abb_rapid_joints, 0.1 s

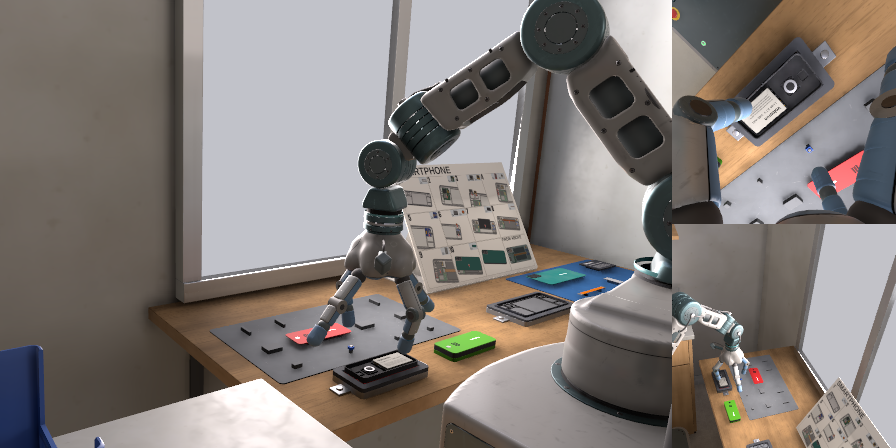R joints 80 -104 32 104 0 44 21, 447 -5 815, 0 0 -100, 100 5 0, 101, tips 0 -59 158, 124 0 138, 0 61 158, -124 0 138. Torso joints 545. Camera -175 596 1162, 76 -62 -21, -62 -78 5
MoveAbsJ [80.5,-104.3,32.3,104.1,0.0,43.8,20.9], vmax, fine, tool0;
g_MoveTo 100.9;
Set_thumb [0.0,-58.8,157.6];
Set_index [124.5,0.0,137.6];
Set_middle [0.0,61.1,157.6];
Set_ring [-124.2,0.0,138.0];
Set_torso [544.8];

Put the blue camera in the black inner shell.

MoveAbsJ [78.9,-102.3,33.5,102.0,0.0,44.7,19.4], vmax, fine, tool0;
g_MoveTo 79.9;
Set_thumb [0.0,-46.8,157.6];
Set_index [123.7,0.0,137.5];
Set_middle [0.0,49.1,157.6];
Set_ring [-124.3,0.0,138.3];
